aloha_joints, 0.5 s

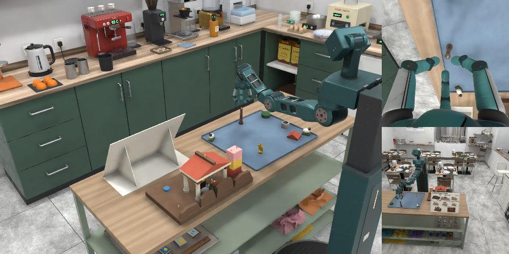R joints 9 70 47 -24 -76 -151, 728 -157 163, 9 -8 -99, -75 65 -12, 29, tips 0 -23 152, 20 11 152, -20 12 152. Torso joints 561. Base. Camera -636 1324 1111, 68 -54 -49, -64 -77 -4
[0.158, 1.228, 0.825, -0.412, -1.335, -2.635, 0.20, 0.000, -0.023, 0.152, 0.020, 0.011, 0.152, -0.020, 0.012, 0.152, 0.561, 0.000, 0.000, 0.000]

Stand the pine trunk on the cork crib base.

[0.159, 1.238, 0.821, -0.411, -1.340, -2.638, 0.20, 0.000, -0.023, 0.152, 0.020, 0.011, 0.152, -0.020, 0.012, 0.152, 0.540, 0.000, 0.000, 0.000]
